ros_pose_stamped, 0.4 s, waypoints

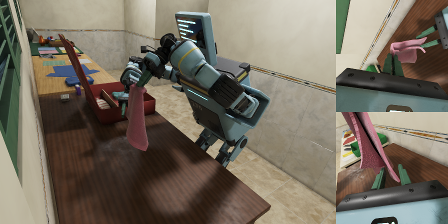R 584 5 224, 47 81 -35, 87 -50 0, 34. L 556 74 386, 71 11 -70, -62 -37 -69, 4. Base. Camera 886 762 654, -51 -74 -45, -84 54 6
right_pose: {position: {x: 0.5844, y: 0.0055, z: 0.2238}, orientation: {x: -0.711, y: -0.410, z: -0.495, w: 0.286}}
right_gripper: {position: 0.0338}
left_pose: {position: {x: 0.5558, y: 0.0742, z: 0.3861}, orientation: {x: -0.775, y: 0.498, z: -0.290, w: 0.259}}
left_gripper: {position: 0.0044}
base: {forward: 0.0000, left: 0.0000, turn_left: 0.000}

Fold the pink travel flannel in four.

right_pose: {position: {x: 0.5843, y: 0.0053, z: 0.2236}, orientation: {x: -0.711, y: -0.410, z: -0.495, w: 0.286}}
right_gripper: {position: 0.0181}
left_pose: {position: {x: 0.5558, y: 0.0742, z: 0.3862}, orientation: {x: -0.775, y: 0.497, z: -0.290, w: 0.259}}
left_gripper: {position: 0.0037}
base: {forward: 0.0000, left: -0.0001, turn_left: 0.000}
